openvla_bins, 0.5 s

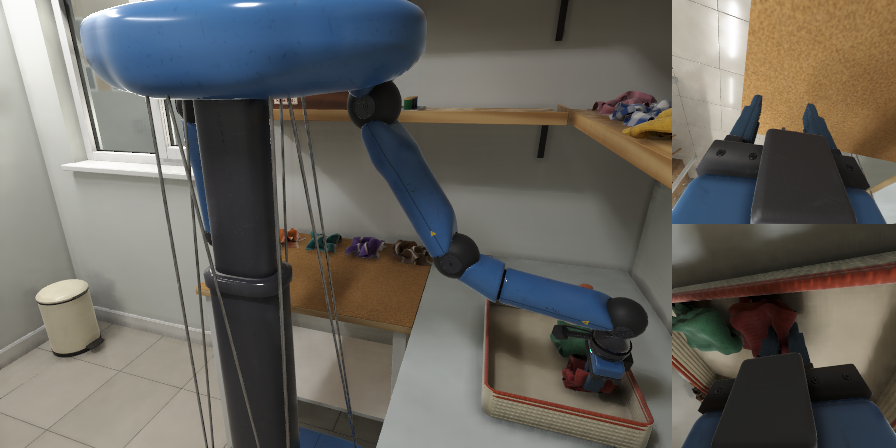R 565 347 895, 13 77 62, -31 63 -71, 16. L -343 46 1493, 2 94 34, 97 6 -23, 60. Base. Camera 1460, -2 -94 -35

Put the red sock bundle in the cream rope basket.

123 131 117 110 126 134 122 128 128 128 128 128 128 163 128 128 128
